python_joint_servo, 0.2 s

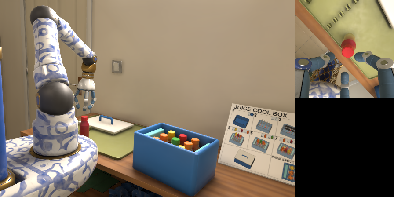R joints -70 35 -51 102 34 65 74, 414 251 191, -12 2 -99, 36 -93 -6, 46, tips 0 -31 147, 27 15 146, -27 16 146. Torso joints 585. Base. Camera -398 -620 493, 84 51 -20, 53 -85 6
arm.servo_j([-1.226, 0.618, -0.888, 1.788, 0.599, 1.129, 1.292])
arm.gripper.move(0.046)
arm.move_thumb(0.000, -0.031, 0.147)
arm.move_index(0.027, 0.015, 0.146)
arm.move_middle(-0.027, 0.016, 0.146)
torso.move(0.585)
base.move(0.000, 0.000, 0.000)

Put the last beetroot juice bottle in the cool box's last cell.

arm.servo_j([-1.201, 0.654, -0.854, 1.814, 0.635, 1.070, 1.260])
arm.gripper.move(0.047)
arm.move_index(0.027, 0.016, 0.146)
